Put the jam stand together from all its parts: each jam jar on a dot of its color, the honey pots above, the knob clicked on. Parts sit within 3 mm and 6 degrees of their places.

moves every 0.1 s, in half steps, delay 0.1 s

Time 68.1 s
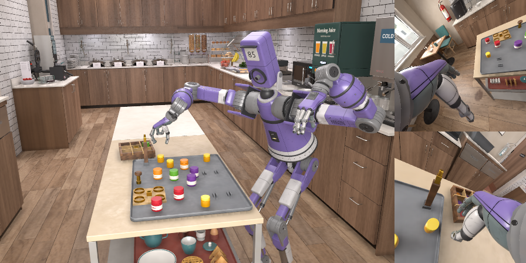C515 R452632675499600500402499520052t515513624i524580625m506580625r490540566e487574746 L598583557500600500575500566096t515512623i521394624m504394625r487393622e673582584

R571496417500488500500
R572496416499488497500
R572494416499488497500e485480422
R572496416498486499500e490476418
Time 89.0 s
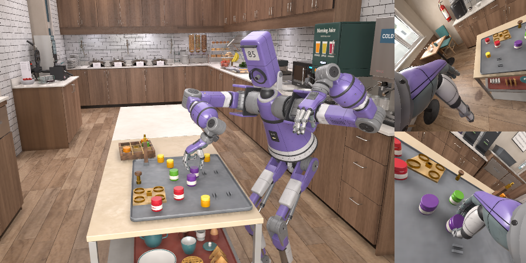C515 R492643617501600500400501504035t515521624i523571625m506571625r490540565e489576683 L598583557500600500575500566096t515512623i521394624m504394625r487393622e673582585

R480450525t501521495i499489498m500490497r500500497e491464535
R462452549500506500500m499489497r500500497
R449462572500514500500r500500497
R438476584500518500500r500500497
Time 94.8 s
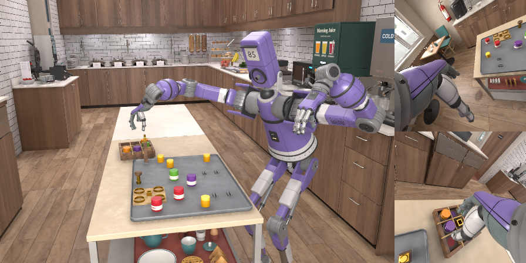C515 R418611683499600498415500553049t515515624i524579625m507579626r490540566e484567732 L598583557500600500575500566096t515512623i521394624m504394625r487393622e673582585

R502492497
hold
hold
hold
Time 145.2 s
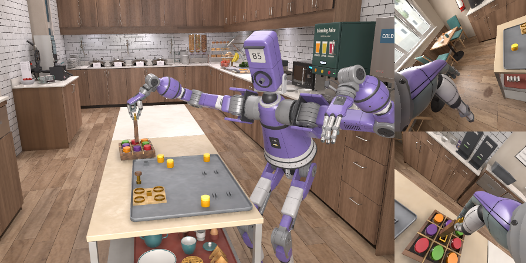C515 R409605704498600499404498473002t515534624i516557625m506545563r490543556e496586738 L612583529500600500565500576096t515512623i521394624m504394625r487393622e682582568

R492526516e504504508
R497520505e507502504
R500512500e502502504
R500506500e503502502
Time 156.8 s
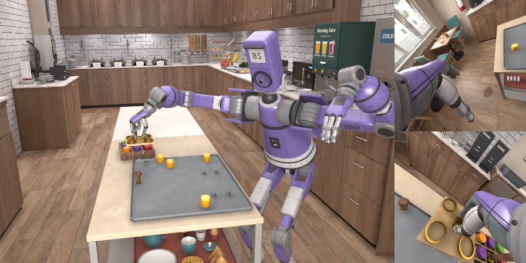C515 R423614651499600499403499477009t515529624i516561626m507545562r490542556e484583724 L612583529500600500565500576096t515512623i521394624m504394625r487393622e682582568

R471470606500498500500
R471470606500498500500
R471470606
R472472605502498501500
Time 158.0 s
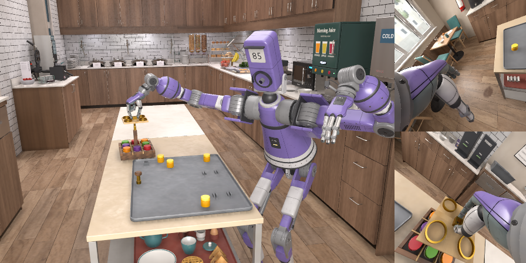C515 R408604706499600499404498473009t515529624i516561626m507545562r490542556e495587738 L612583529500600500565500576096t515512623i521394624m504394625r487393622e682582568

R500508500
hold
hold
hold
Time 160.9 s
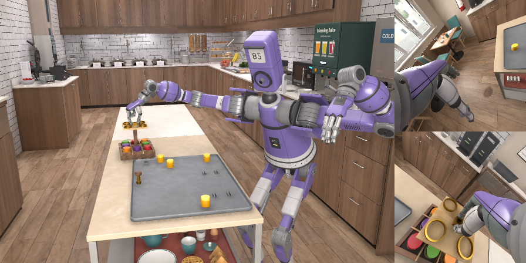C515 R408612706499600500404499472009t516530624i516561626m507545562r490543556e497587739 L612583529500600500565500576096t515512623i521394624m504394625r487393622e682582568

hold
R500508500
R500518500
R500520500
R501518498
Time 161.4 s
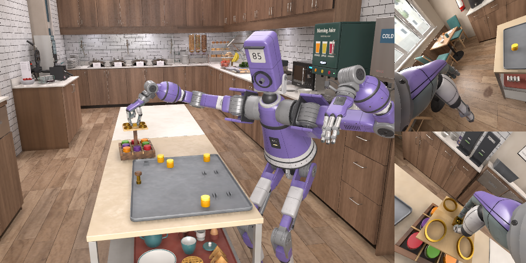C515 R408615706499600500404499472009t516530624i516561626m507545562r490543556e498587740 L612583529500600500565500576096t515512623i521394624m504394625r487393622e682582568

R501512498
R500506500
hold
hold
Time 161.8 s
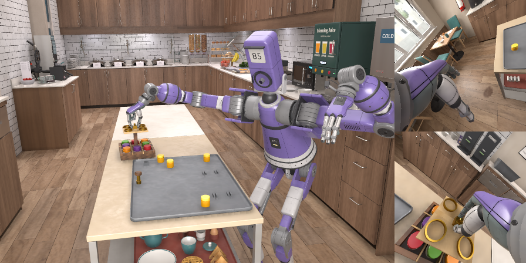C515 R408617706499600500404499472009t516530624i516561626m507545562r490543556e498588740 L612583529500600500565500576096t515512623i521394624m504394625r487393622e682582568

hold
R500500500t500507498i501493498
Rt499500500i500499500
Rt500499500i500501500
Rt500499500i500502500
Rt501498500i500502500
Rt501497500i500502500
Rt500494500i500507500m500499504r500498504
Rt499497500r500499505
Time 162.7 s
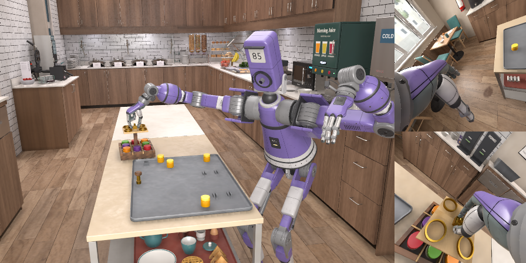C515 R408617706499600500404499472014t516526624i516565626m507545562r490543556e498588740 L612583529500600500565500576096t515512623i521394624m504394625r487393622e682582568

Rt499499500i499504499m499499506r500499505
Rm499500506r500499506
Rm500500506
Rm500500502r500499504
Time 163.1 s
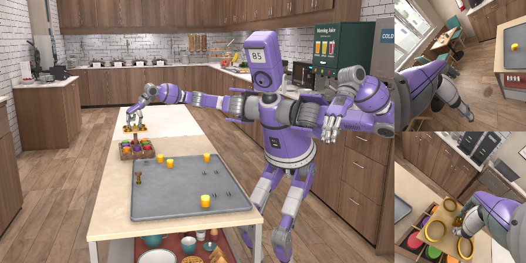C515 R408617706499600500404499472018t515524624i515570625m506544570r490541564e498588740 L612583529500600500565500576096t515512623i521394624m504394625r487393622e682582568

R500494500m500500502
R500484500m500500502
R506474492t500494500i500506500
R515466474t500493500i500507500m500500502
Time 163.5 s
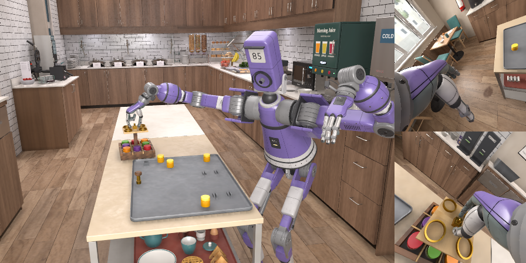C515 R408614706499600500404499472020t515523624i515571625m506543573r490540566e498587740 L612583529500600500565500576096t515512623i521394624m504394625r487393622e682582568

R529470450
R545486424e498504499 Le500498500
R555502409e498506499
R558510401
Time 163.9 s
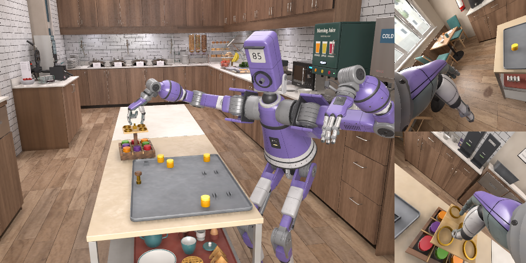C515 R415610694499600500404499472028t515517624i515577625m506543574r490540566e497588740 L613583529500600500565500576096t515512623i521394624m504394625r487393622e682582568

R559516402501502498500
R559514402
R558514401
R555514405498500499500
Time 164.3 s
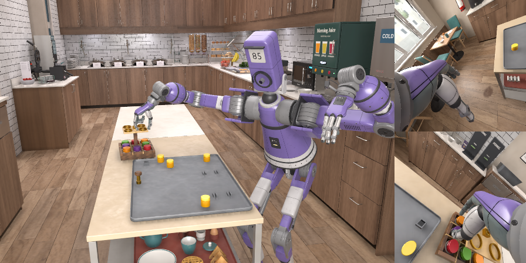C515 R429614671499600501404499474028t515517624i515577625m506543574r490540566e494586737 L612583529500600500565500576096t515512623i521394624m504394625r487393622e682582568

R556514403
R559514402
R558514404498502499500
R559516402
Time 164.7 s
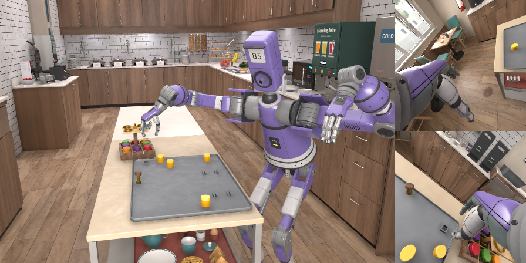C515 R440616653499600500403499474028t515517624i515577625m506543574r490540566e487584728 L612583529500600500565500576096t515512623i521394624m504394625r487393622e682582568

R556514403e454486430
R558514401e456482419 Le502498504
R556514403e458484413
R559514402500502500500e460488403
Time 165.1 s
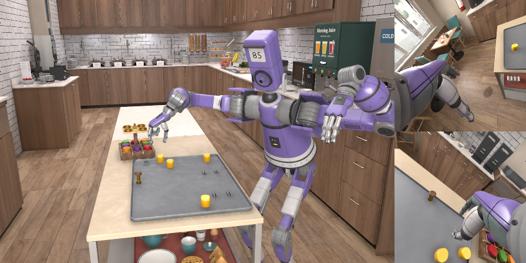C515 R453620630499600500403500475028t515517624i515577625m506543574r490540566e478581712 L612583529500600500564500576096t515512623i521394624m504394625r487393622e682582568

R559514402e466488397
R556514403e475488394
R556514403e483490389
R557514406e492496388
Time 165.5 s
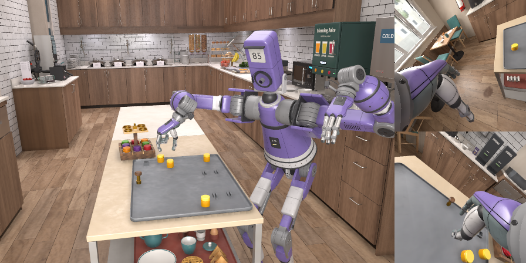C515 R464622612499600500403499476028t515517624i515577625m506543574r490540566e472579689 L612583529500600500565500576096t515512623i521394624m504394625r487393622e682582568

R558514404e500498386
R559516402498502499500e508498385
R558514404e517500386
R558514404e524502393
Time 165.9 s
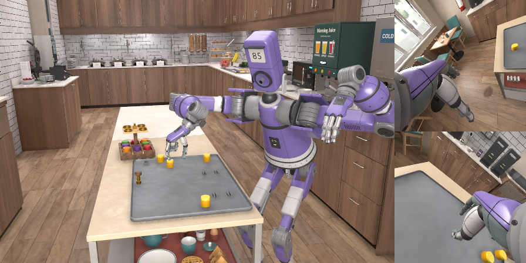C515 R476625592500600500403500477028t515517624i515577625m506543574r490540566e474578666 L612583529500600500564500576096t515512623i521394624m504394625r487393622e682582567

R558514401e533502392 Le502498501
R558514401e542504393
R558518404500500500500e549512396
R559510402e556508403
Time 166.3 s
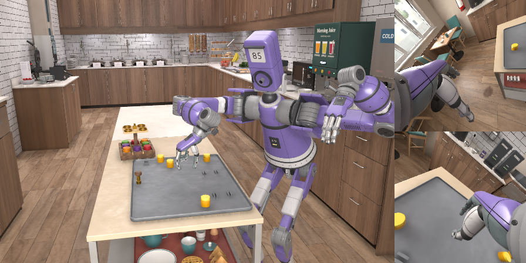C515 R488629571500600501403500477028t515517624i515577625m506543574r490540566e482580643 L613583529500600500564500576096t515512623i521394624m504394625r487393622e682583567

R558514404498502499500e564506410
R554522411e567512415
R546526422e563516429
R533534445e547520452
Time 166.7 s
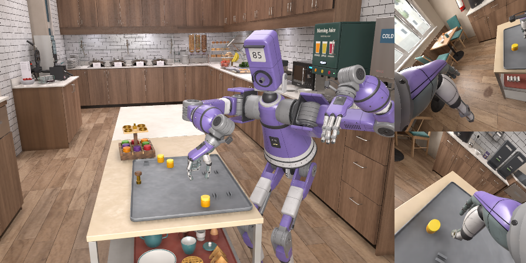C515 R500632552501600501402501478028t515517624i515577625m506543574r490540566e496582625 L613583529500600500565500576096t515512623i521394624m504394625r487393622e682582568

R518532466
R506528487
R501522498
R499512502499500502500
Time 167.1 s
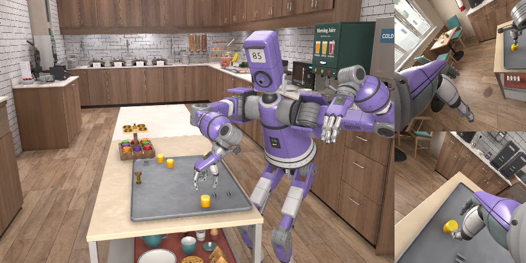C515 R504639546501600500402501478028t515517624i515577625m506543574r490540566e500585621 L612583529500600500565500576096t515512623i521394624m504394625r487393622e682582568

R497506501
R500502500
R500500500
hold
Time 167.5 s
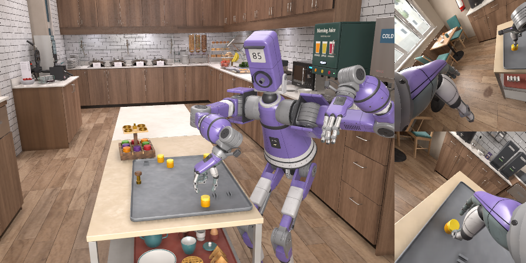C515 R504639546500600500402500478028t515517624i515577625m506543574r490540566e500586622 L612583529500600500565500576096t515512623i521394624m504394625r487393622e682582568

hold
R500506500
R499514502
R497528501
R498536499t500504500i500498500
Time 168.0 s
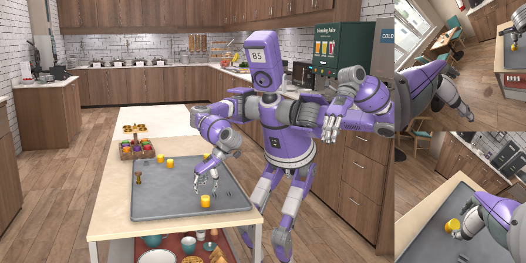C515 R504643546500600500402500478028t515517624i515577625m506543574r490540566e500587622 L612583529500600500565500576096t515512623i521394624m504394625r487393622e682582568

R500532500t500506500i500495500
R500520500
R499510502t500504500i500496500
Rt500504500i500496500
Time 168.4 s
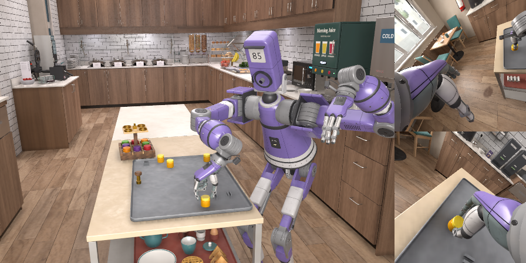C515 R504647546500600500402500478021t515522624i515572625m506543574r490540566e500590622 L613583529500600500565500576096t515512623i521394624m504394625r487393622e682582568

Rt500501500i500496500
Rt500498500i500496500
Rt500504499
Rt500512498i501490498m500500498r500500498
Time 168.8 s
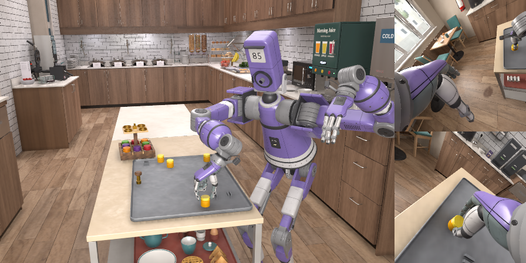C515 R503647546500600500402500478020t515522624i515570625m506543574r490540566e500590622 L612583529500600500565500576096t515512623i521394624m504394625r487393622e682582568

R500498500t501520495i502485496m500500497r500500497
R500490500i502483495m500500497
R498478503t502519495i503481495m500500497r500500497
R489466519m500500497r500500497
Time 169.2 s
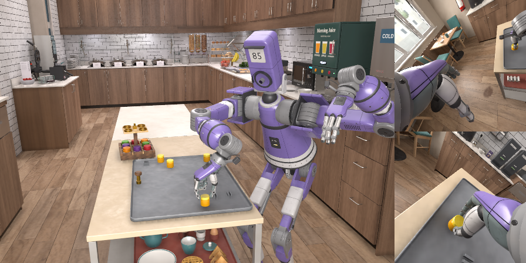C515 R503645546500600500402500478016t515525624i515569625m506543570r490540563e500589622 L612583529500600500565500576096t515512623i521394624m504394625r487393622e682582568

R479458541m500500497e461470536
R464460567i502482495m500500497r500500497e444468554
R453464587e433472578
R448470595m500500497r500501497
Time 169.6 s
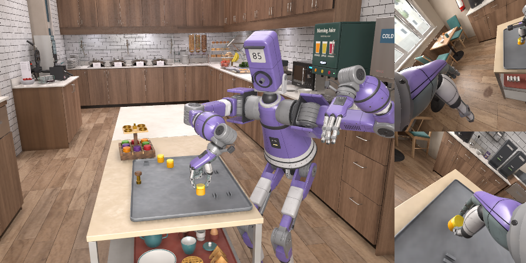C515 R497637559500600500402500478016t515525624i516569625m507543567r490540559e489584633 L613583529500600500565500576096t515512623i521394624m504394625r487393622e682582568

R445470598501498498500
R446476601
R447474599t503519495m500501498r500501499e454482604
R448474598
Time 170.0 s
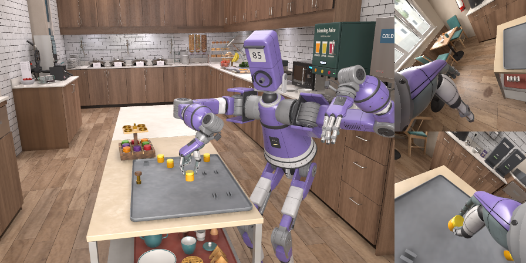C515 R485631580500600499403500477016t515525624i516569625m507544564r490542557e477580654 L612583529500600500565500576096t515512623i521394624m504394625r487393622e682582568

R448474598
R445474598m500501499r499501499
R448474595502498501500
R446474597
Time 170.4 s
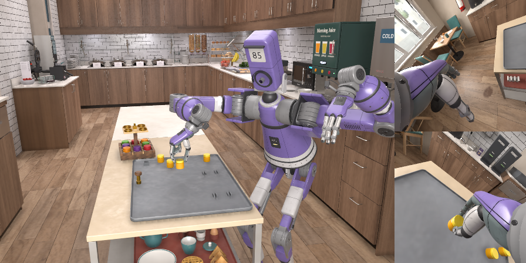C515 R473625602500600500403500476017t516525624i516569625m506545563r489543556e472579677 L612583529500600500565500576096t515512623i521394624m504394625r487393622e682582568

R447474599e505494617 Le500502500
R447474599e513498616
R447474599501498498500e523504615
R446474597e529508607
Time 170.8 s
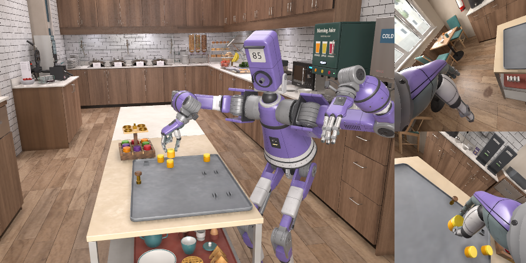C515 R463620621500600500403500475017t516525624i516569625m506545563r489543556e475579702 L612583529500600500565500576096t515512623i521394624m504394625r487393622e682582568

R448474595
R447474599
R448474598
R447474599
